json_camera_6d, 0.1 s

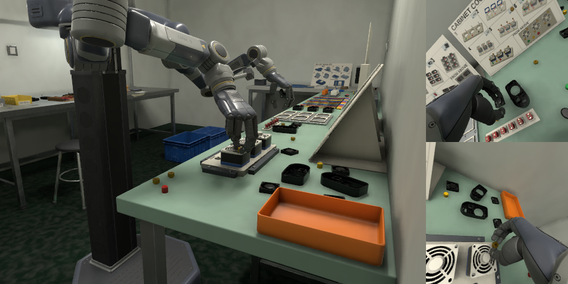R 69 10 727, -1 97 26, 54 22 -81, 16, tips 14 32 124, 24 63 126, 6 62 125, -10 42 59, -22 41 54. L 275 -149 1213, 0 97 26, -88 -12 46, 23, tips 15 -28 124, 24 -66 126, 6 -66 126, -10 -40 66, -21 -39 59. Base. Camera 267, 0 -97 -26
{"right": {"position": [0.069, 0.010, 0.727], "rotation": [0.845, -0.133, 0.518, 0.535, 0.223, -0.815], "gripper": 0.016, "thumb": [0.014, 0.032, 0.124], "index": [0.024, 0.063, 0.126], "middle": [0.006, 0.062, 0.125], "ring": [-0.010, 0.042, 0.059], "little": [-0.022, 0.041, 0.054]}, "left": {"position": [0.275, -0.149, 1.213], "rotation": [-0.472, 0.228, -0.852, -0.882, -0.123, 0.455], "gripper": 0.023, "thumb": [0.015, -0.028, 0.124], "index": [0.024, -0.066, 0.126], "middle": [0.006, -0.066, 0.126], "ring": [-0.010, -0.040, 0.066], "little": [-0.021, -0.039, 0.059]}, "base": [0.000, 0.000, 0.000]}

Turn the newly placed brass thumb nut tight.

{"right": {"position": [0.068, 0.010, 0.725], "rotation": [0.516, -0.221, 0.828, 0.857, 0.138, -0.497], "gripper": 0.016, "thumb": [0.014, 0.032, 0.124], "index": [0.024, 0.063, 0.126], "middle": [0.006, 0.063, 0.125], "ring": [-0.010, 0.040, 0.061], "little": [-0.021, 0.039, 0.057]}, "left": {"position": [0.274, -0.149, 1.213], "rotation": [-0.472, 0.231, -0.851, -0.882, -0.122, 0.456], "gripper": 0.023, "thumb": [0.016, -0.029, 0.124], "index": [0.024, -0.066, 0.126], "middle": [0.006, -0.066, 0.126], "ring": [-0.010, -0.040, 0.066], "little": [-0.021, -0.039, 0.060]}, "base": [0.000, 0.000, 0.000]}
